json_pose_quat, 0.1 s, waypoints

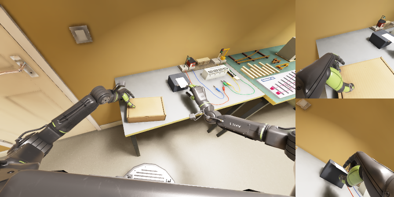R 597 -206 83, 77 32 -56, 52 20 83, 13, tips 15 27 124, 15 67 125, 7 44 74, -10 40 66, -21 39 60. L 489 128 72, -3 -60 -80, -96 -20 18, 47, tips 17 -4 124, 15 -89 125, 6 -43 74, -10 -40 66, -21 -39 60. Base. Head 5 52. Camera 97 6 617, 61 5 -79, 8 -100 0
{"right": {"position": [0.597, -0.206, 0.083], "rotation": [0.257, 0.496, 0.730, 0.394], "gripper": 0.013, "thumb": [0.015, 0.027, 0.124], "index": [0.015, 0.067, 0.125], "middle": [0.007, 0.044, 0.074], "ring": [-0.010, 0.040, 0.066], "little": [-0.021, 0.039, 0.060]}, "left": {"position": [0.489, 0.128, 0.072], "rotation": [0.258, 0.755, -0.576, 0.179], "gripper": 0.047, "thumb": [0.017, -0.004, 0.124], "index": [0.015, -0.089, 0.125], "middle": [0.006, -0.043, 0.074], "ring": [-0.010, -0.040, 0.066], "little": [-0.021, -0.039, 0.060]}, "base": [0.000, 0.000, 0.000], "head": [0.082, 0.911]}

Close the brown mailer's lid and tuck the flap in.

{"right": {"position": [0.600, -0.207, 0.082], "rotation": [0.257, 0.497, 0.729, 0.394], "thumb": [0.015, 0.026, 0.124], "little": [-0.021, 0.039, 0.058]}, "left": {"position": [0.489, 0.128, 0.071], "rotation": [0.256, 0.755, -0.576, 0.181], "gripper": 0.032, "thumb": [0.016, -0.008, 0.124], "index": [0.015, -0.088, 0.125], "middle": [0.006, -0.044, 0.074], "little": [-0.021, -0.039, 0.059]}, "head": [0.076, 0.913]}
